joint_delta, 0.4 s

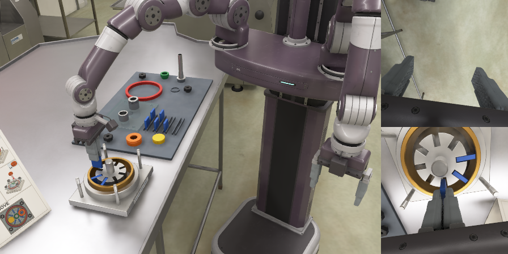R joints 16 65 14 55 0 46 53, 567 -338 928, 0 0 -100, 94 35 0, 7. L joints 21 26 27 108 0 19 -21, 376 311 993, 0 0 -100, 0 100 0, 94. Torso joints 828. Base. Camera 1093 447 1630, -65 -51 -56, -60 80 -3

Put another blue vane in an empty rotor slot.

R499517496487496502507493 B500500500
